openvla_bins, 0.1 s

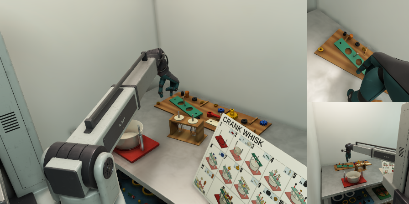R 68 -39 1535, -11 93 34, 81 -11 58, 26, tips 15 16 122, 16 76 123, 7 37 87, -9 32 78, -18 32 70. Base. Camera 1701, -11 -88 -47

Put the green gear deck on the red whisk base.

140 124 139 132 131 121 47 128 130 128 128 126 128 128 128 128 128 128 128 128 128 128 128 128 128
